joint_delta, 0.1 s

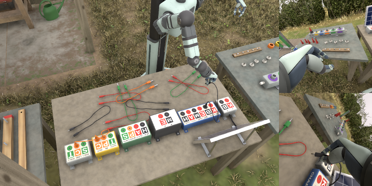R joints 138 16 -19 103 -41 -17 -71, 512 -253 144, 12 -6 -99, 46 89 1, 2, tips 7 27 105, 14 45 106, 6 38 53, -9 36 47. L joints 169 20 -68 127 -56 -24 -23, 346 375 252, 6 -54 -84, -99 -12 0, 14, tips 13 -20 104, 13 -58 105, 6 -37 62, -9 -34 55. Torso joints 714. Base. Camera 761 -1199 1238, -39 43 -81, 74 67 0

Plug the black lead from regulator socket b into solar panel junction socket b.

R501472508510518592465498t506516495i502486495m500500500r500500500 L500500500500500500500499t500500500i500500500m499500500r500500500 B500500500
